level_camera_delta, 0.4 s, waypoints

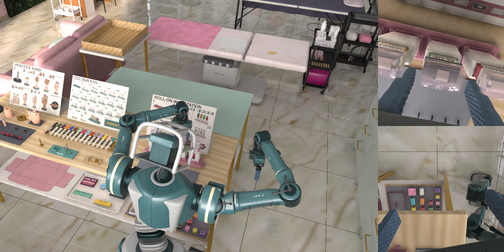R 379 1225 1175, 2 100 -1, -9 0 -100, 110. L 1 1288 1478, 0 100 1, 95 0 -32, 64. Base. Camera 1466, 2 63 77, 100 -4 0

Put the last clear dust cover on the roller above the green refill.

R500500500 L436450459500504500515 B500500500
